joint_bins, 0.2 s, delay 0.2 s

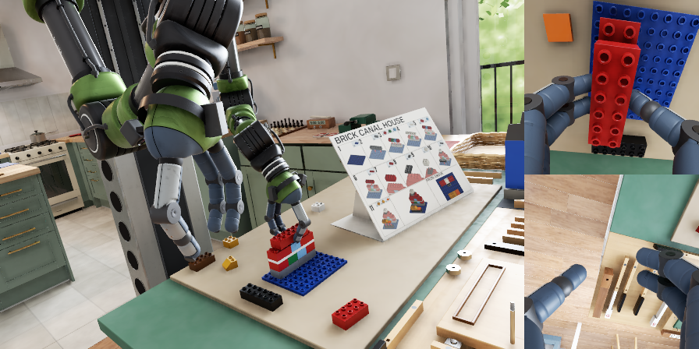R joints 4 21 95 -37 -97 -124, 599 -319 317, 0 0 -100, -33 94 0, 45, tips 0 -32 145, 12 30 146, -12 31 146. L joints -37 -17 103 -26 -56 -135, 355 61 98, -3 1 -100, 100 -2 -3, 25, tips 0 20 144, 12 -22 146, -12 -22 146. Torso joints 813. Base. Camera 921 -531 467, -70 67 -25, 71 68 -17

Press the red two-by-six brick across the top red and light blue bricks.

128 127 130 128 127 128 92 128 128 128 128 128 128 128 128 128 128 127 129 129 128 128 21 128 128 128 128 128 128 128 128 128 128 128 128 128
